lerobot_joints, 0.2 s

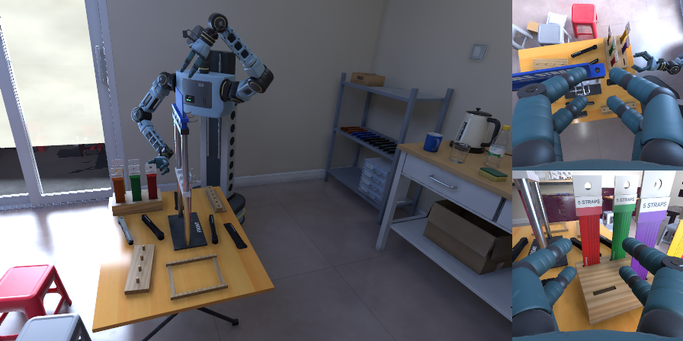R joints 19 41 -88 97 -89 -55 -142, 410 -55 618, 89 45 -3, 45 -89 -1, 52, tips 18 -34 130, 19 34 131, -19 34 131, -19 -34 131. L joints 120 52 -71 81 114 -101 80, 488 224 1151, 33 -44 -84, -80 -60 0, 22, tips 19 19 131, 19 -19 131, -19 -20 131, -19 19 130. Torso joints 530. Base. Camera 1530 1027 1303, -83 -38 -40, -43 90 6
{"right_j1.pos": 18.6, "right_j2.pos": 40.5, "right_j3.pos": -88.3, "right_j4.pos": 97.0, "right_j5.pos": -89.4, "right_j6.pos": -55.2, "right_j7.pos": -141.9, "right_grip.pos": 47, "right_thumb_x.pos": 18.4, "right_thumb_y.pos": -34.4, "right_thumb_z.pos": 130.5, "right_index_x.pos": 18.6, "right_index_y.pos": 33.7, "right_index_z.pos": 130.7, "right_middle_x.pos": -18.6, "right_middle_y.pos": 33.9, "right_middle_z.pos": 130.8, "right_ring_x.pos": -18.6, "right_ring_y.pos": -33.9, "right_ring_z.pos": 130.7, "left_j1.pos": 119.6, "left_j2.pos": 51.8, "left_j3.pos": -70.7, "left_j4.pos": 81.3, "left_j5.pos": 113.9, "left_j6.pos": -101.2, "left_j7.pos": 80.0, "left_grip.pos": 20, "left_thumb_x.pos": 18.6, "left_thumb_y.pos": 19.4, "left_thumb_z.pos": 130.6, "left_index_x.pos": 18.6, "left_index_y.pos": -19.3, "left_index_z.pos": 130.7, "left_middle_x.pos": -18.6, "left_middle_y.pos": -19.6, "left_middle_z.pos": 130.7, "left_ring_x.pos": -18.6, "left_ring_y.pos": 18.8, "left_ring_z.pos": 130.5, "t1.pos": 529.9, "forward.pos": 0.0, "left.pos": 0.0, "turn_left.pos": 0.0}

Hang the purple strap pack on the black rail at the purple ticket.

{"right_j1.pos": 30.2, "right_j2.pos": 49.2, "right_j3.pos": -94.2, "right_j4.pos": 89.6, "right_j5.pos": -106.9, "right_j6.pos": -47.9, "right_j7.pos": -113.5, "right_grip.pos": 47, "right_thumb_x.pos": 18.4, "right_thumb_y.pos": -34.7, "right_thumb_z.pos": 130.5, "right_index_x.pos": 18.6, "right_index_y.pos": 34.3, "right_index_z.pos": 130.7, "right_middle_x.pos": -18.6, "right_middle_y.pos": 34.5, "right_middle_z.pos": 130.8, "right_ring_x.pos": -18.6, "right_ring_y.pos": -34.4, "right_ring_z.pos": 130.7, "left_j1.pos": 119.6, "left_j2.pos": 51.8, "left_j3.pos": -70.6, "left_j4.pos": 81.3, "left_j5.pos": 113.9, "left_j6.pos": -101.2, "left_j7.pos": 80.0, "left_grip.pos": 21, "left_thumb_x.pos": 18.7, "left_thumb_y.pos": 19.7, "left_thumb_z.pos": 130.4, "left_index_x.pos": 18.6, "left_index_y.pos": -20.1, "left_index_z.pos": 131.0, "left_middle_x.pos": -18.6, "left_middle_y.pos": -19.5, "left_middle_z.pos": 130.8, "left_ring_x.pos": -18.6, "left_ring_y.pos": 18.8, "left_ring_z.pos": 130.4, "t1.pos": 529.9, "forward.pos": 0.0, "left.pos": 0.1, "turn_left.pos": 0.0}
